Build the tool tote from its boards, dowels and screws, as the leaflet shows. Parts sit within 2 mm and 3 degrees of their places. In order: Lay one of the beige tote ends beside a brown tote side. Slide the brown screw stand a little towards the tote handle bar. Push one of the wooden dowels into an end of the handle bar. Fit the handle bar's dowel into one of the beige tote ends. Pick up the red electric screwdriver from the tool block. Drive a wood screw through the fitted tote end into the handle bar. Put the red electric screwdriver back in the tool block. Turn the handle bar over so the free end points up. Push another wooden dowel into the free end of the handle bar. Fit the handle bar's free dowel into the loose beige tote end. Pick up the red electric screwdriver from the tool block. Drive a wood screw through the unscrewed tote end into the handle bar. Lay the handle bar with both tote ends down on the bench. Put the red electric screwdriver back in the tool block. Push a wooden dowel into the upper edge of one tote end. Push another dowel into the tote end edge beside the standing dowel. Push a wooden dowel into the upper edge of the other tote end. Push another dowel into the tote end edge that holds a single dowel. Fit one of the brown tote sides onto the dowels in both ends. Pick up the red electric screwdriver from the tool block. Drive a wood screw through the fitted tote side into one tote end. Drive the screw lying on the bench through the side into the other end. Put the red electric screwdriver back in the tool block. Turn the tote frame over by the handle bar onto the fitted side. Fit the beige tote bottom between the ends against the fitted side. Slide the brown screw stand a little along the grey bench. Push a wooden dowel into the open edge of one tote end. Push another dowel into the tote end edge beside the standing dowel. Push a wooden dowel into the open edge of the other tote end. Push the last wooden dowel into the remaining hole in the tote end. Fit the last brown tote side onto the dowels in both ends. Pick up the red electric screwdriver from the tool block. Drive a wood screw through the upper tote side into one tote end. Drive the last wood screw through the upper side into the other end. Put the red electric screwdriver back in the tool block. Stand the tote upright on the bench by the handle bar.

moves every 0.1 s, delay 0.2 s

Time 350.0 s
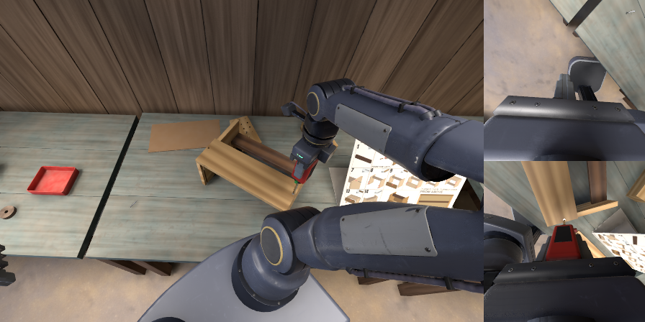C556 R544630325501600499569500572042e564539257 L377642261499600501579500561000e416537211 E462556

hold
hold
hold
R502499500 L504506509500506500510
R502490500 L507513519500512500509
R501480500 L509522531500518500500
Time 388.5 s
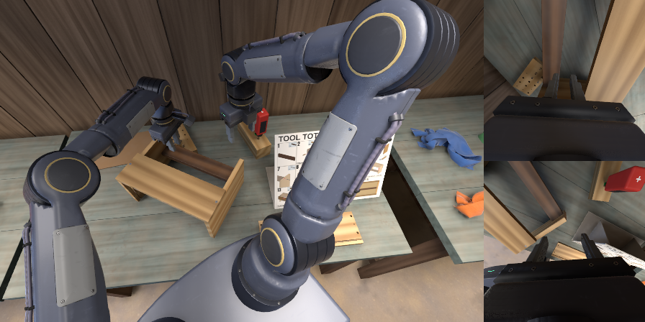C557 R503635358500600500580500561066e546537305 L445658365500600500461500408022e427587290 E462556

B494488494
hold
hold
hold
R502499499
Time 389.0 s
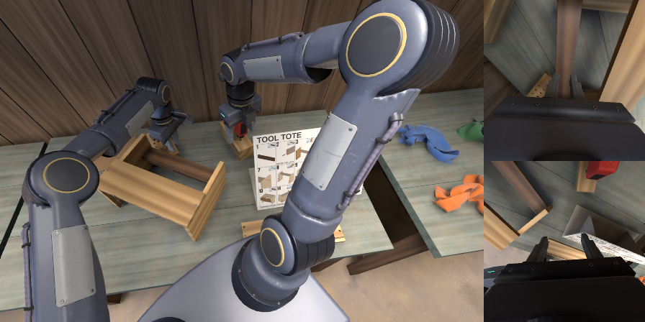C556 R503635358500600500580500561066e546537305 L445658365500600500461500408022e427587290 E462556

hold
hold
hold
L499511498500500500531
L498524498500500500540
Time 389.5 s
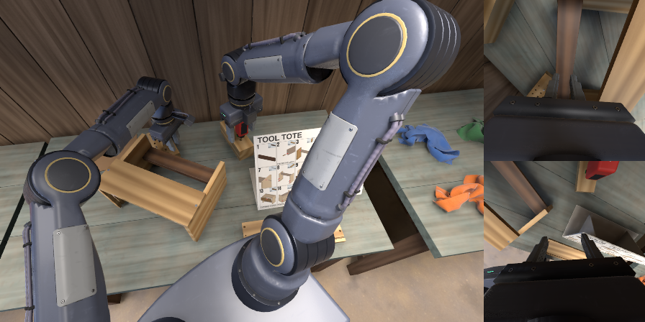C556 R503635358500600500580500560066e546537305 L446658365500600500461500408022e428587290 E462556

L497532498500500500540
L497531499501499500540
L497532498501499500540
L497532498500500500540
L498528499500500500529
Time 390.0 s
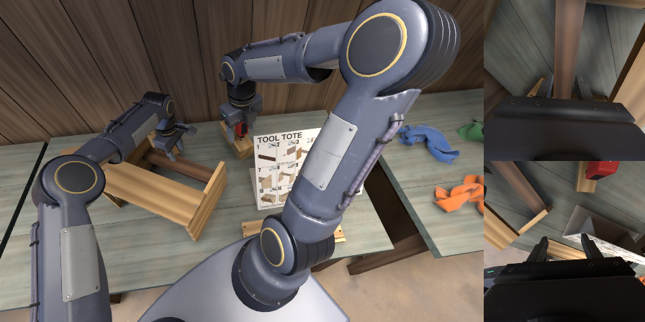C556 R503635358500600500580500561066e546537305 L445674365500600500462500408057e426593292 E462556

L499520499
L500511498
hold
hold
L500499499
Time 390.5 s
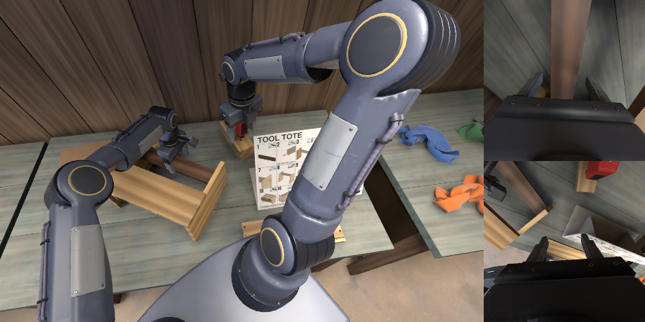C556 R503635358500600500580500561066e546537305 L444683365500600500462500408086e426599293 E462556

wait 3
L500508498
L500518498
L500524499
L500524499501500499500
L500521499
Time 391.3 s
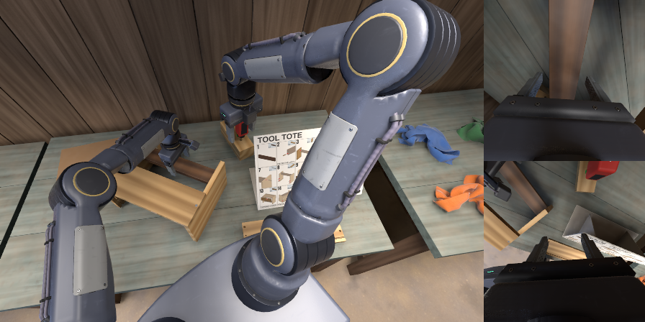C556 R503635358500600500580500561066e546537305 L444690365500600500462500408086e427603294 E462556

L500516498
L500507499
L500502499
hold
L500499498500500500460
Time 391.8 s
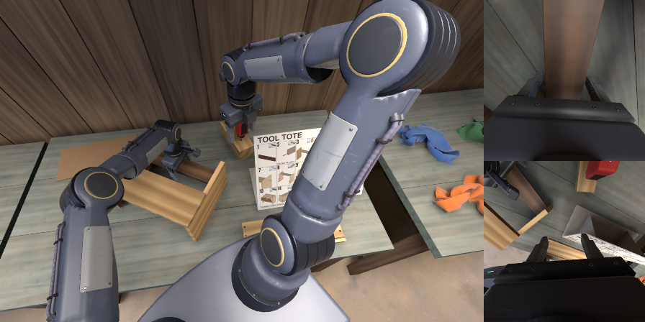C556 R503635358500600500580500561066e546537305 L444697365501600501462501408086e427607294 E462556

L500499498500500500460
L500499499500500500460
L500499499500500500460
L500499499500500500460
L500499498500500500490
L500499498500500500490
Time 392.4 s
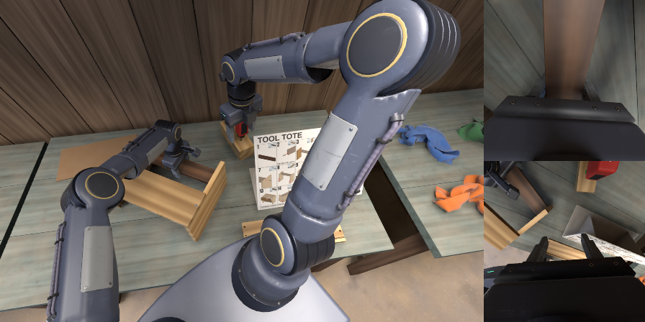C556 R503635358500600500580500561066e546537305 L444697365501600500462500408060e428608294 E462556

L500499498500500500490
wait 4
L499489496505500498500
L497479493510500496500
L495471491513500495500e463463480
L495469490514500494500
L494465489516500493500
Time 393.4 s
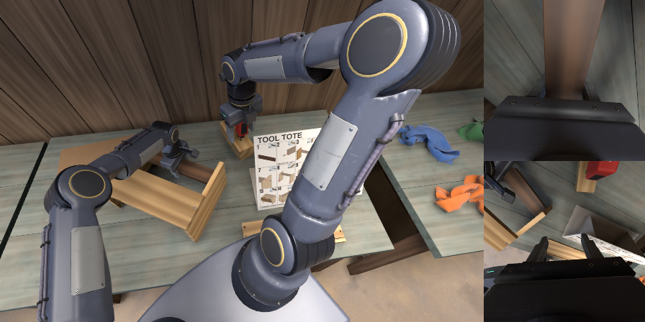C557 R503635358500600500580500561066e546537305 L444692363504599510462510408060e418597289 E462556

L494460487518500492500
L494460486519500492500
L494464486518501492500
L494469485517501493500
L493469485517500493500
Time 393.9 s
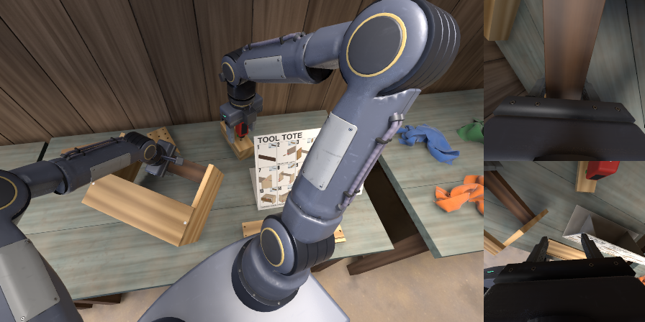C556 R503635358500600500580500561066e547537305 L441675357516590541466544417060e402577273 E462556

L493472483517501493500
L493477481516501494500
L494480478515501494500
L494482477515500494500
L492484475516500494500
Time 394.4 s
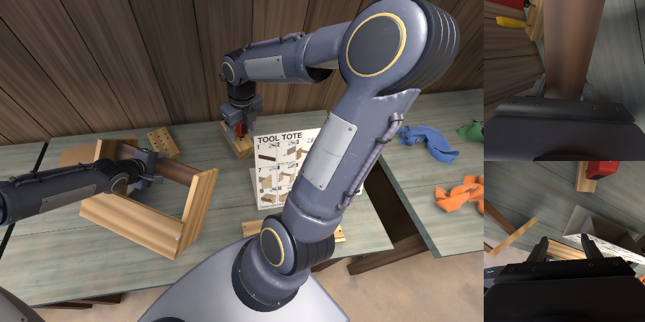C556 R503635358500600500580500560066e547537306 L437662348528569567473572436060e405560260 E462556

L489486472516500494500
L488488472516500493500
L488490472517500493500
L489492470517500493500
L488492468518500493500
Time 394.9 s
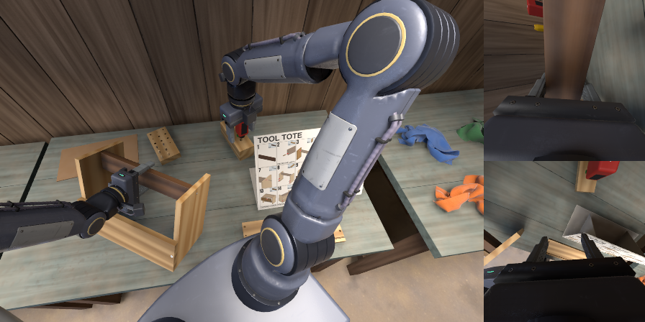C556 R503635358500600500580500561066e547537306 L432654335535540585485592464060e398561254 E462556

L486492470519499493500
L483491474518498493500
L480492493511494495500
L477494515504489498500
L477495529501487500500
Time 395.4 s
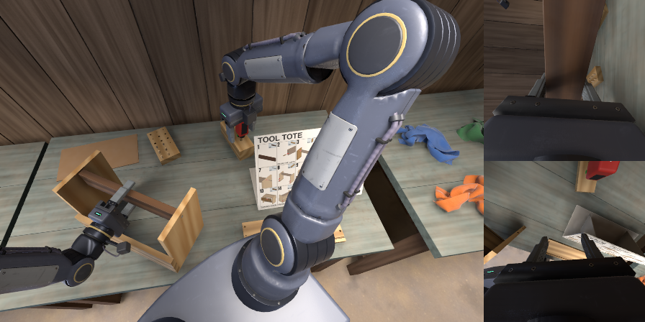C556 R503635358500600500580500561066e547537305 L424651320536502593499600498060e383577249 E462556

L476496533500487500500
L476496534499487500500
L476496533498487500500
L477496531498487500500
L478496530499487500500
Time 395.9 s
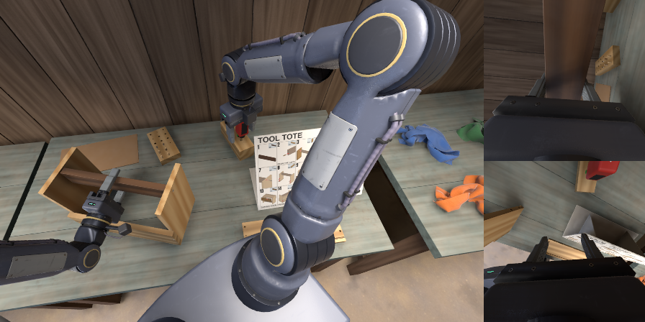C556 R503635358500600500580500561066e547537305 L410651336511499599500600501060e385580254 E462556

L476496533499487501500
L473497536499486500500
L476498532499487500500
L484501521498491499500
L492504511
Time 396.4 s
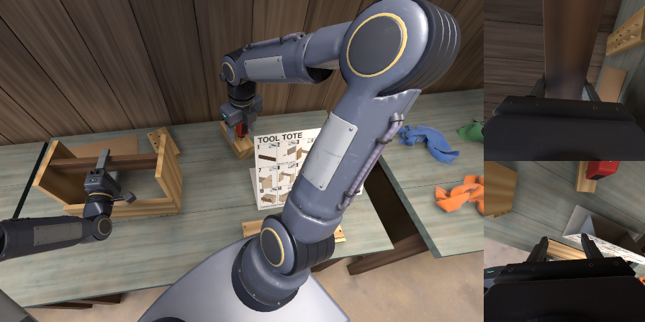C556 R503635358500600500580500561066e547537305 L396651353485498599499600502060e389584263 E462556

L498507504499499500500
L500505500
hold
hold
hold
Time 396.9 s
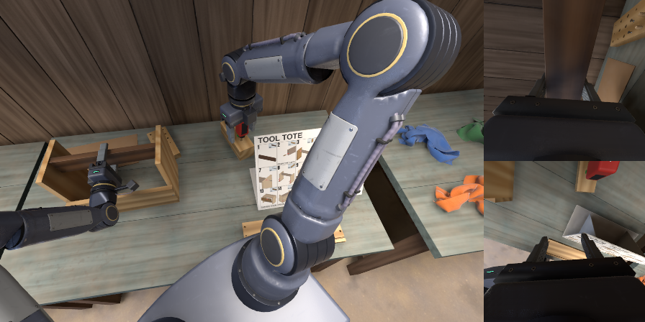C556 R503635358500600500580500561066e547537305 L393655358479499598500600501060e389587265 E462556

L501499498499500500500
hold
hold
L500497499500500500500
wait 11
L501499499500500500526
hold
hold
hold
hold
L500501498
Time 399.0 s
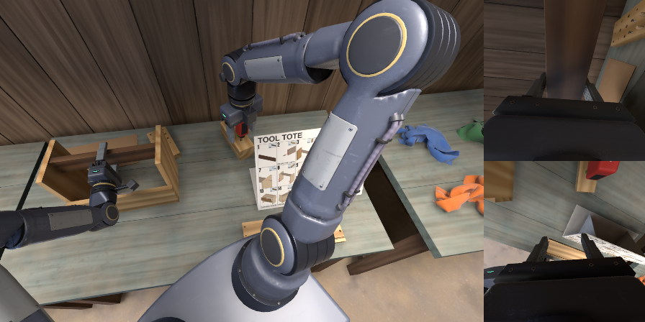C556 R503635358500600500580500561066e547537305 L393654358479499598500600501081e389587266 E462556

hold
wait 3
L500500499
L501500499499500500500
hold
hold
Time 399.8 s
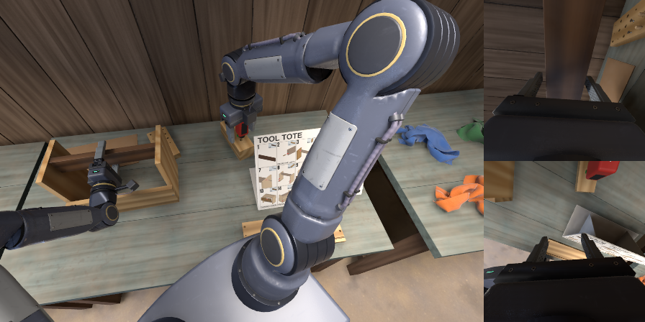C556 R503635358500600500580500561066e547537306 L393655358479499598500600501086e389587265 E462556

hold
L503500488
L505501477
L506500470
L507497470499501499496
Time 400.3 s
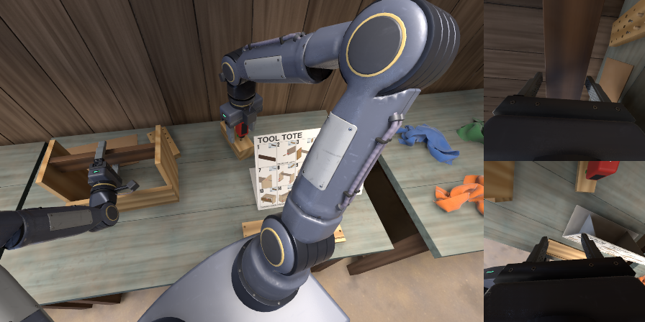C556 R503635358500600500580500561066e547537305 L394655355479500598500600500086e389586264 E462556

L508490476494502497500
L509484482490504495491
L510481489488505495500
L509482491486505494495
L508484493486505494500
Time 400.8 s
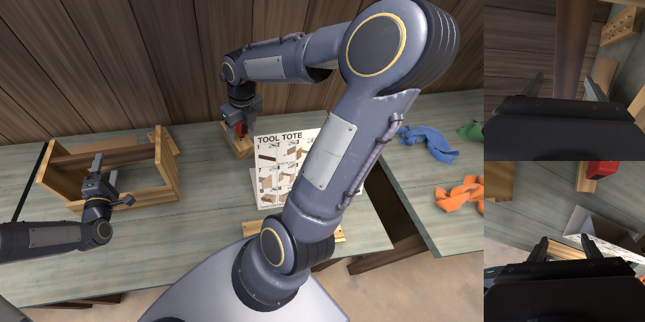C556 R503635358500600500580500561066e547537306 L398651343483511598505599490077e390572255 E462556

L507485493486505493496
L506486494485504493500
L505488494485504494495
L504489495485504494500
L503491496485504494495
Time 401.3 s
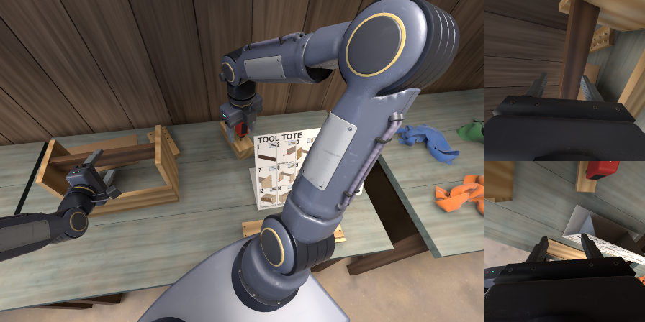C556 R503635359500600500580500561066e547537306 L402643340494538592514592463063e397554242 E462556

L502493496485504494500
L501494497485504494496
L499494498485504494500
L498496499485503494495
L498497499485503495500
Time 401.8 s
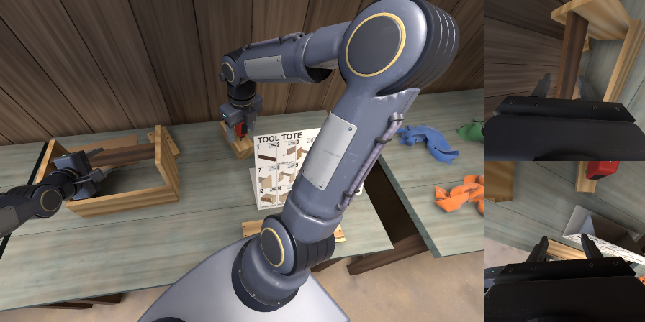C556 R503635359500600500580500561066e546537306 L403639339506561579520576439054e393554231 E462556

L499498500484503495497
L498498502485503494500
L496499503485503494500e496511517
L494499504485503495500e499510521
L494499505485503496500e499513525
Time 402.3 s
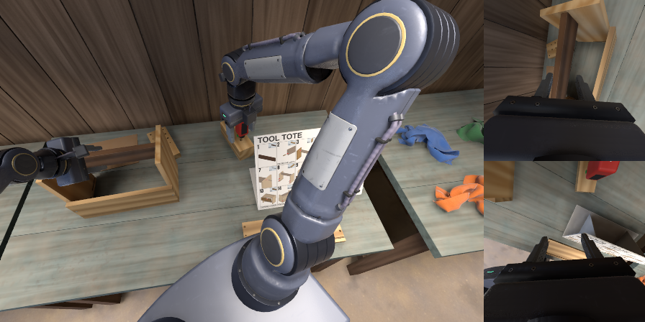C556 R503635359500600500580500561066e547537306 L401638339517579558523554419046e388561234 E462556

L492500506485502496500
L490500508485502496500
L488500510484503496500
L488501511484503496500
L487501511485502496500
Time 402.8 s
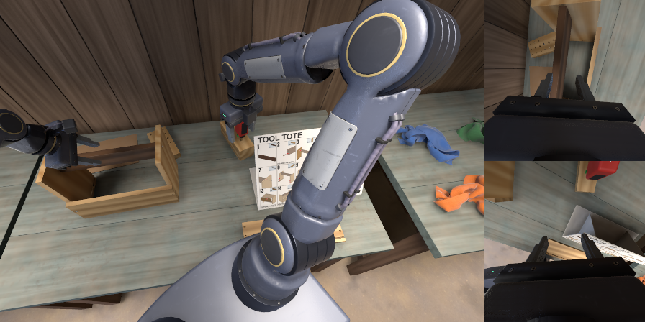C556 R503635358500600500580500561066e547537306 L397637343527590533522528407046e388569250 E462556

L487501511487501497500
L488502510488501498500
L494507507492501499500
L500511504496501499500
L501508501
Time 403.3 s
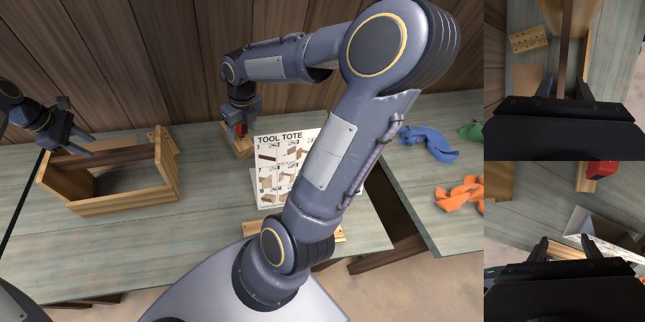C556 R503635358500600500580500561066e547537305 L390639349533594509520502402046e395584270 E462556

hold
hold
L500499498
hold
hold
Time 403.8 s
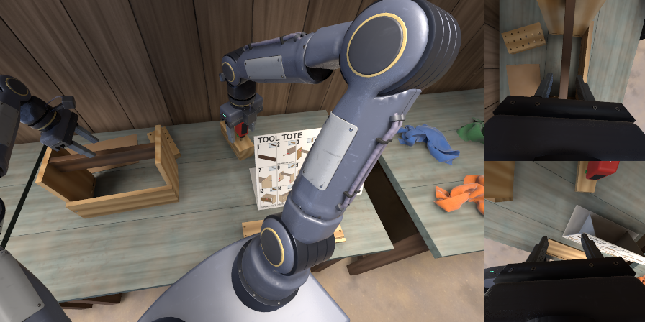C556 R503635358500600500580500561066e547537305 L390642350534594507519500402046e396586272 E462556

hold
L504508499
L507516500
L509523500
L509524500
L510525500
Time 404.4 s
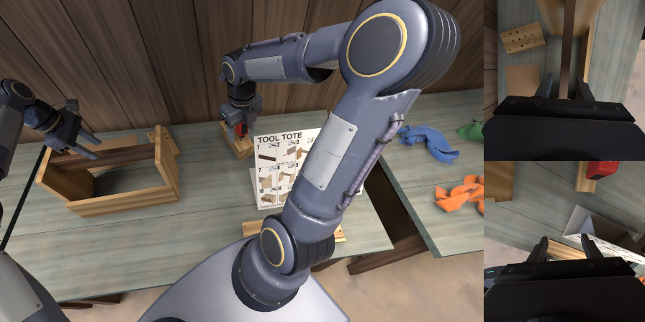C556 R503635358500600500580500561066e547537305 L392645351534594507519500402046e395587272 E462556

L510524500499499500500
L508520500
L506515500
L503507499
hold
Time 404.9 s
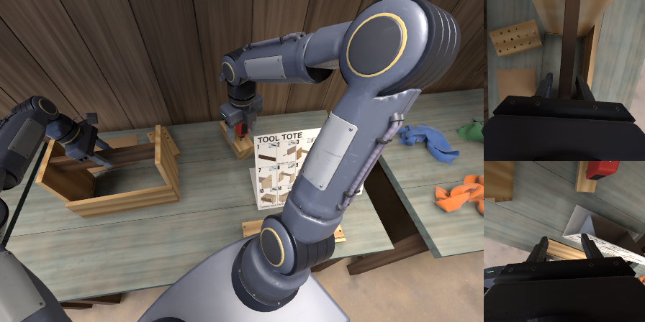C556 R503635358500600500580500561066e547537305 L397659351534594506520499402046e394591272 E462556

hold
L500499499501500500460
L500499499501500500460
L500499498500500500460
hold
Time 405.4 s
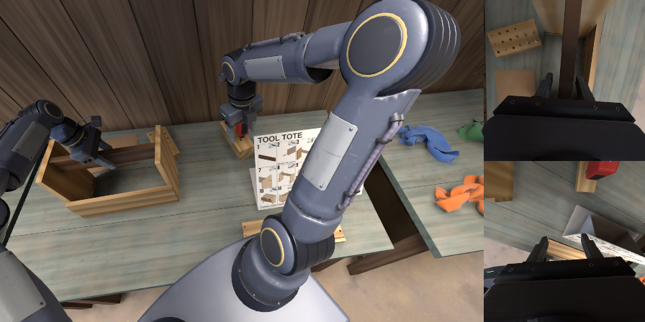C556 R503635358500600500580500561066e547537305 L397660352534594507520500402046e394590272 E462556

L500499499500500500460
L500499499500500500471
hold
hold
hold
